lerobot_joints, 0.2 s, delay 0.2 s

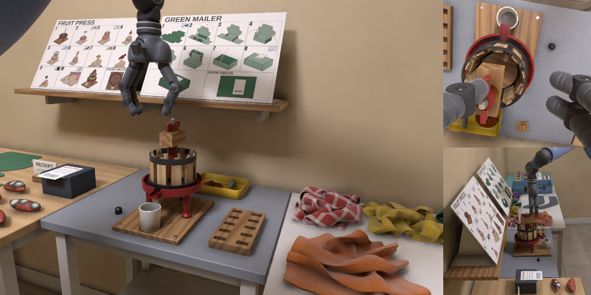R joints 144 16 -116 104 -70 47 61, 656 14 307, 0 -1 -100, -38 92 -1, 64, tips 0 -42 176, 15 44 178, -15 44 178. Torso joints 454. Base. Camera 141 -581 395, 79 56 -24, 59 -81 3
{"j1.pos": 143.6, "j2.pos": 15.9, "j3.pos": -115.8, "j4.pos": 103.6, "j5.pos": -70.2, "j6.pos": 47.2, "j7.pos": 61.4, "grip.pos": 42, "thumb_x.pos": 0.0, "thumb_y.pos": -42.4, "thumb_z.pos": 175.8, "index_x.pos": 15.2, "index_y.pos": 44.1, "index_z.pos": 178.1, "middle_x.pos": -15.2, "middle_y.pos": 44.3, "middle_z.pos": 178.5, "t1.pos": 453.5, "forward.pos": 0.0, "left.pos": 0.0, "turn_left.pos": 0.0}

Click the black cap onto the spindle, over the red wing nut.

{"j1.pos": 142.4, "j2.pos": 13.5, "j3.pos": -115.1, "j4.pos": 106.1, "j5.pos": -66.0, "j6.pos": 45.0, "j7.pos": 54.6, "grip.pos": 38, "thumb_x.pos": 0.0, "thumb_y.pos": -44.9, "thumb_z.pos": 176.5, "index_x.pos": 15.2, "index_y.pos": 36.3, "index_z.pos": 178.2, "middle_x.pos": -15.2, "middle_y.pos": 35.5, "middle_z.pos": 177.5, "t1.pos": 454.0, "forward.pos": 0.1, "left.pos": -0.1, "turn_left.pos": 0.0}
